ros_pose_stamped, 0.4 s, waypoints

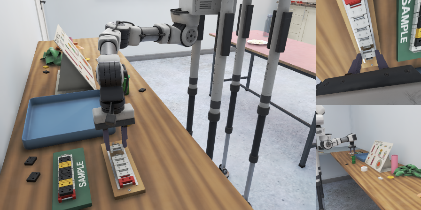R 606 522 47, 0 0 -100, 99 11 0, 39. Base. Camera 622 1181 501, -19 -87 -44, -98 21 0
pose: {position: {x: 0.6057, y: 0.5224, z: 0.0473}, orientation: {x: -0.666, y: -0.746, z: 0.000, w: 0.001}}
gripper: {position: 0.0391}
base: {forward: 0.0000, left: 0.0000, turn_left: 0.000}

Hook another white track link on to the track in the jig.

pose: {position: {x: 0.6048, y: 0.5284, z: 0.0333}, orientation: {x: -0.666, y: -0.746, z: 0.000, w: 0.000}}
gripper: {position: 0.0000}
